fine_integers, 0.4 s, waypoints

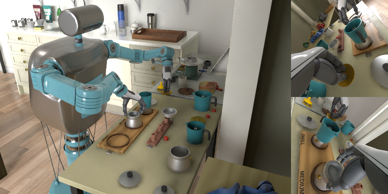R 374 30 89, 0 0 -100, 71 71 0, 64, tips 15 6 125, 24 85 126, 6 85 125. L 434 328 101, 0 0 -100, -47 88 0, 4, tips 15 -37 124, 24 -55 126, 6 -56 125. Base. Camera 937 -996 740, -39 81 -44, 90 43 -2
37364,2970,8867,-12052,-28978,-49,6404,1538,600,12456,2415,8503,12564,634,8506,12547,43441,32757,10070,-7602,30440,54,397,1533,-3688,12382,2357,-5546,12551,593,-5623,12480,0,0,0

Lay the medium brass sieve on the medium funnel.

38137,1313,12711,-11996,-27423,-1037,9144,1538,-673,12457,2420,10015,12573,636,10022,12546,42215,26844,17111,-6505,30665,78,18,1602,-4315,12175,2356,-5164,12390,605,-5232,12378,0,-5,-1
